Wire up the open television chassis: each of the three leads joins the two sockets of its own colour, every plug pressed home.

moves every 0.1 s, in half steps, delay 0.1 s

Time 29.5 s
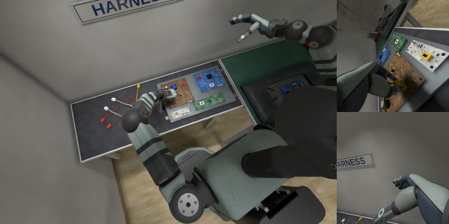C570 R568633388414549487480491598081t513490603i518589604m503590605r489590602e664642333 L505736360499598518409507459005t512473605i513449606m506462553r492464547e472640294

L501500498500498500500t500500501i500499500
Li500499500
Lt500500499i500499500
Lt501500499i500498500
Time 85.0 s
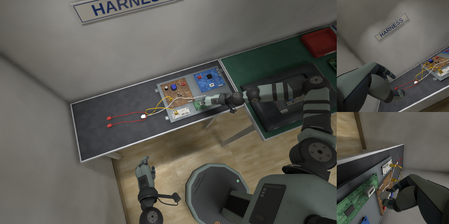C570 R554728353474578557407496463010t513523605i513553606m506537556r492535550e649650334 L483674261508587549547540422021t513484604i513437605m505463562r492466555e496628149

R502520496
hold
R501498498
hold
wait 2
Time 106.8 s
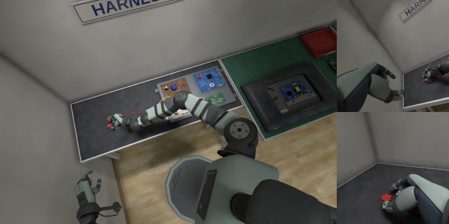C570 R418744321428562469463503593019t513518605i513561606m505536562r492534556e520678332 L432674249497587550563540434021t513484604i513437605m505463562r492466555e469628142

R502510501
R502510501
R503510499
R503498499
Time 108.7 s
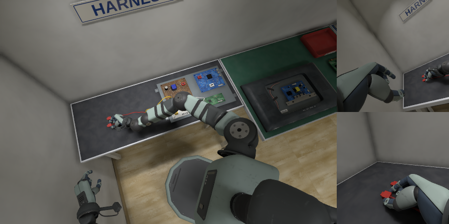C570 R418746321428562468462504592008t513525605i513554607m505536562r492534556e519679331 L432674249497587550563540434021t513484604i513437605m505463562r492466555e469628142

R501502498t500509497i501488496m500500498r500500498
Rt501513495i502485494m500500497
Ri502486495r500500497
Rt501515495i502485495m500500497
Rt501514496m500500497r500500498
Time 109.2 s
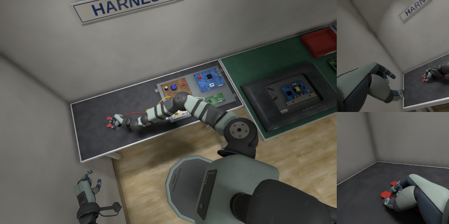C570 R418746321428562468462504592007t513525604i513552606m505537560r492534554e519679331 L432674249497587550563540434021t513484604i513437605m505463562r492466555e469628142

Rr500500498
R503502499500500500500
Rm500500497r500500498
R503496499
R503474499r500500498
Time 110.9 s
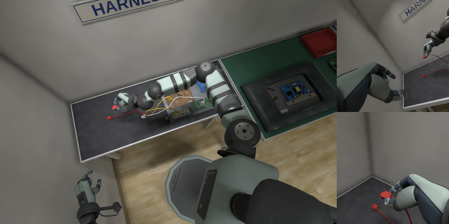C570 R436703333439573470453497588007t512525605i513552606m505538554r492535548e543653354 L432674249497587550563540434021t513484604i513437605m505463562r492466555e469628142

R593494555523484487500t501509498i501491498
R593498555525482488500t501507498i500492497m500499501r500500501
R593498555525482488500t501508498m500499502r500499502
R594498553526482487500
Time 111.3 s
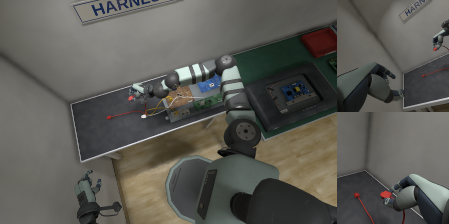C570 R458701347451584477441487580008t512525605i513552606m505538553r492536547e563648357 L432674249497587550563540434021t513484604i513437605m505463562r492466555e469628142

R592498552527480488500i501492498m500500502
R590498551529478488500
R591498550530478487500
R588498548530478487500
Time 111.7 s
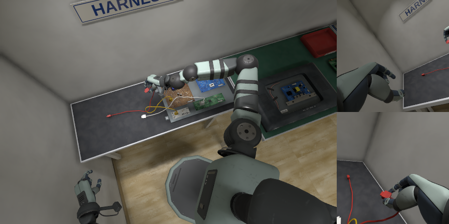C570 R478702359461591488429479567007t513525605i513553606m505537555r492535549e583646355 L432674249497587550563540434021t513484604i513437605m505463562r492466555e469628142

R582498542532478488500e566488475
R576498539531478489500e560484473
R571500537532478488500
R567498536530476487500
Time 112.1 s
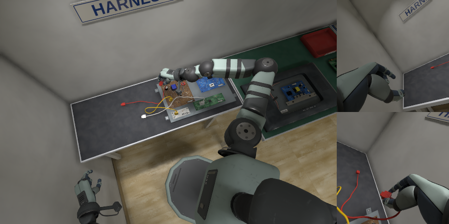C570 R495702369470595503417472549007t513525605i513553606m505537555r492535549e599643349 L432674249497587550563540434021t513484604i513437605m505463562r492466555e469628142

R562498532529476488500
R557500529529476488500
R555502525529476488500
R549506522529476488500
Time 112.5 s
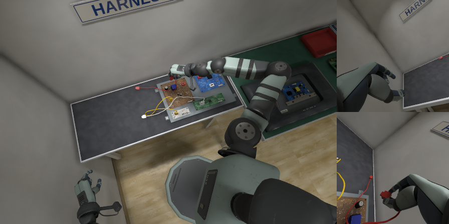C570 R507702376476596517409472530007t513525605i513553606m505537555r492535549e608641343 L432674249497587550563540434021t513484604i513437605m505463562r492466555e469628142

R546512520529476488500
R540518519529476488500
R536524517528474490500
R534532514528474490500
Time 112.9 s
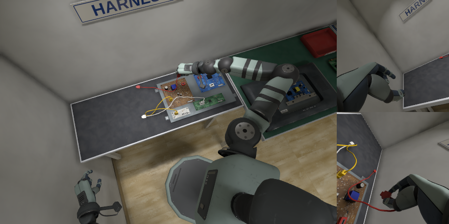C570 R518704382479592534403476505007t513525605i513553606m505537555r492535549e612640340 L432674249497587550563540434021t513484604i513437605m505463562r492466555e469628142

R533538511528474490500
R527544510529474488500
R524550506529474488500
R519558503526474489500
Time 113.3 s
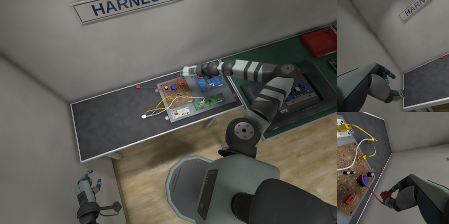C570 R524712386478585548403485482007t513525605i513553606m505537555r492535549e613639339 L432674249497587550563540434021t513484604i513437605m505463562r492466555e469628142

R517560502524474490500
R509540500515484494500
R504514500505494498500
hold
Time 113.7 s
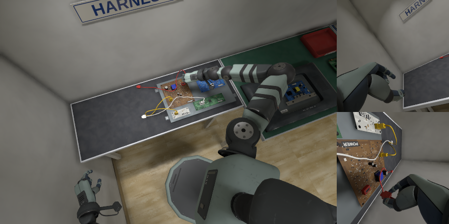C570 R527723387474578557407495464007t513525605i513553606m505537555r492535549e610641342 L432674249497587550563540434021t513484604i513437605m505463562r492466555e469628142

hold
R500496496
hold
R501500498
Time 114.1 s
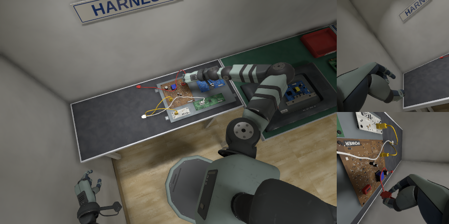C570 R528723387474578557407496464007t513525605i513553606m505537555r492535549e609641342 L432674249497587550563540434021t513484604i513437605m505463562r492466555e469628142

R498512499500502500500
R496524500501504498500
R493530501501504498500
R495532502501504498500
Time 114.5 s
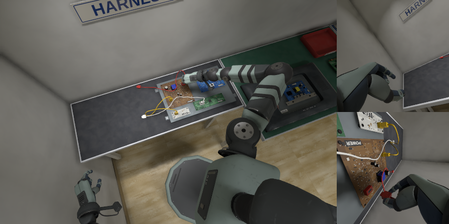C570 R527726387475578558406496465007t513525605i513553606m505537555r492535549e608642343 L432674249497587550563540434021t513484604i513437605m505463562r492466555e469628142

R496532498500504500500
R498530499
R501518498
hold
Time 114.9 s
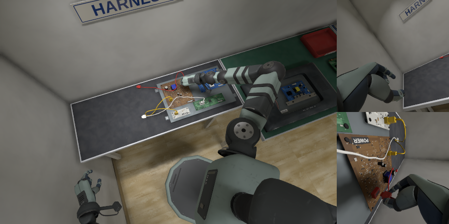C570 R526732387477578558406496467007t513525605i513553606m505537555r492535549e603644346 L432674249497587550563540434021t513484604i513437605m505463562r492466555e469628142

hold
hold
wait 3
R500498496
hold
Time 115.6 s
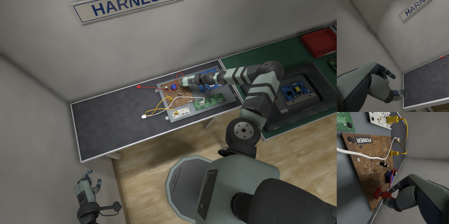C570 R526734387477578558406496467007t513525605i513553606m505537555r492535549e603645347 L432674249497587550563540434021t513484604i513437605m505463562r492466555e469628142

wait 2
R500500500t500509497i502490497
R499504502t500510497
R500506500i502489497m500500499
R501506498r500500499
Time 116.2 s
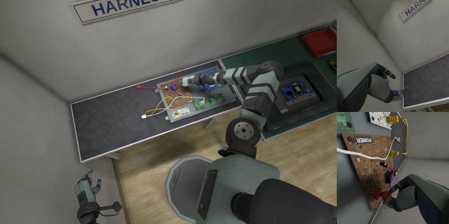C570 R526734387477578558406496467007t512525604i513552606m505537555r492535549e602645347 L432674249497587550563540434021t513484604i513437605m505463562r492466555e469628142

Rt502510498
R501506498t503512497i502487496m500500499
Rt503513496i502486495m500500499r500501499
R503502499t504515496i502484495
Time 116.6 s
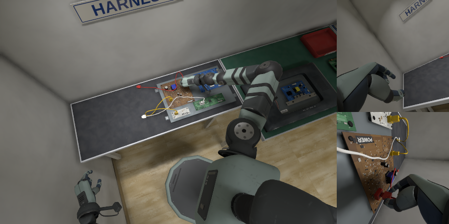C570 R526735387477578559406496467007t511526604i513552606m505537554r492535548e602645348 L432674249497587550563540434021t513484604i513437605m505463562r492466555e469628142

Rt504517495i502483494m500500499
Rt505518494i503482493r500500499
Rt504518494
hold
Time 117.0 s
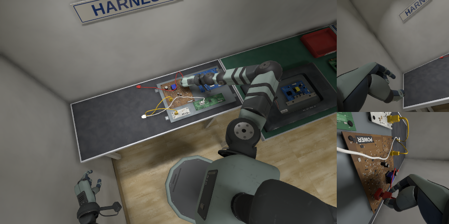C570 R526735387477578558406496467006t511526604i513552606m506537553r492536547e602645347 L432674249497587550563540434021t513484604i513437605m505463562r492466555e469628142

hold
R504502497
R507502495
R510500494
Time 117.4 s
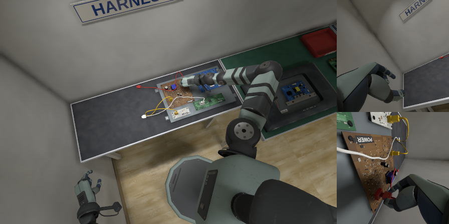C570 R526735387477578558406496467006t511526604i513552606m506537553r492536547e602645347 L432674249497587550563540434021t513484604i513437605m505463562r492466555e469628142

R510500494
hold
Rt504513497i501487496
Rt504509498i501491498
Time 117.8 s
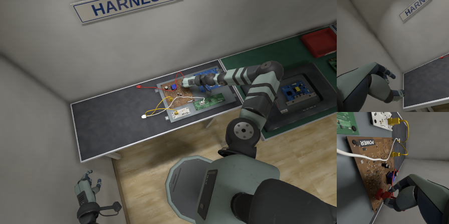C570 R527735387477578558406496467006t511526604i513552606m506537553r492536547e603645347 L432674249497587550563540434021t513484604i513437605m505463562r492466555e469628142

Rt504510497i501490497
R500498500t504512496i502488496
Rt503513496i502486495
Rt502515496i502484495
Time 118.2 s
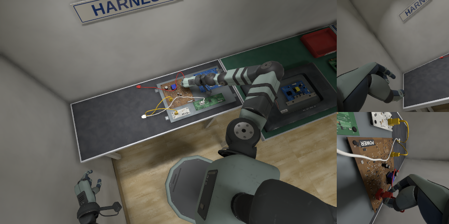C570 R527734387477578558406496467007t513526605i513552606m506537553r492536547e603645347 L432674249497587550563540434021t513484604i513437605m505463562r492466555e469628142

Rt501510497i502490497
Rt501512497i502488497
Rt501514496i502486496
Rt501512496i502488496
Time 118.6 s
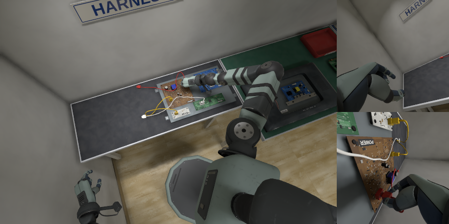C570 R527734387477578558406496467007t514526605i513552606m506537553r492536547e603645347 L432674249497587550563540434021t513484604i513437605m505463562r492466555e469628142

Rt501513496i502486495
hold
Rt501508498i501491497
R500498500489498496500t501506498i501493498m500500501r500500501
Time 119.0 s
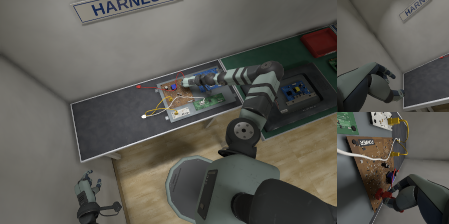C570 R527734387477578558406496467007t513526605i513552606m506537553r492536547e603645347 L432674249497587550563540434021t513484604i513437605m505463562r492466555e469628142

R499498502475498491500t501506499m500500502r500499502
R500498504467498489500m500500503r500499503
R499498506466496488500t501507499
R500500504466496488500t501508498
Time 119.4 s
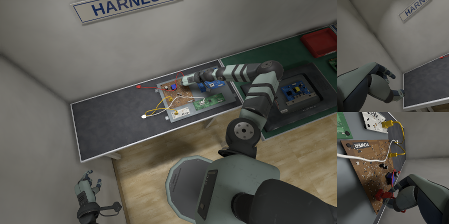C570 R527734387480587546406496467008t513525605i513552606m506537555r492535548e602644347 L432674249497587550563540434021t513484604i513437605m505463562r492466555e469628142

R498500504466496488500t501509498i501492498
R498500504466496488500t502510498
R500500504468498487500i502490498m500500499
R499500502480498491500t502510497i502489497r500500499
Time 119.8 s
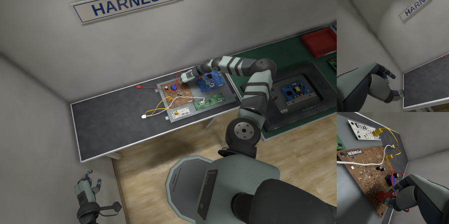C570 R526735388487597523406496465007t512525605i513552606m506537556r492535550e596646350 L432674249497587550563540434021t513484604i513437605m505463562r492466555e469628142

Rt501510497i502487496m500500498
Rr500501498
R502500496500500500500
Rm500500499
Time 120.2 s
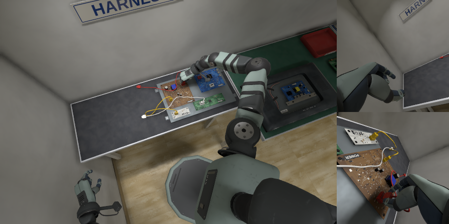C570 R526735388491599514407496465007t512525605i513552606m506537554r492535549e592646352 L432674249497587550563540434021t513484604i513437605m505463562r492466555e469628142

R502502496502502501500t502515496i503484495
R503502495505508503500t503523492i505477491
R504502493508512502500t503527490i505473488
R503502495506508501500
